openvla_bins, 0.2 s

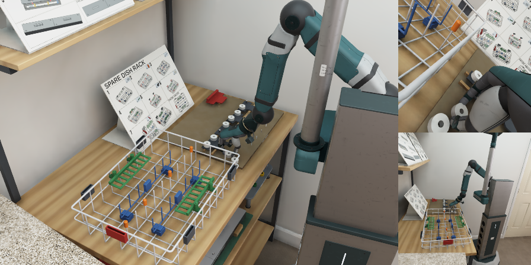R 112 78 1552, 0 81 58, -88 -28 39, 11, tips 15 28 124, 15 65 125, 6 44 68. Base. Camera 998, 0 -81 -58

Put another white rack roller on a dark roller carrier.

127 116 122 128 129 129 0 128 128 128 128 128 128 128 128 128 128 128 128
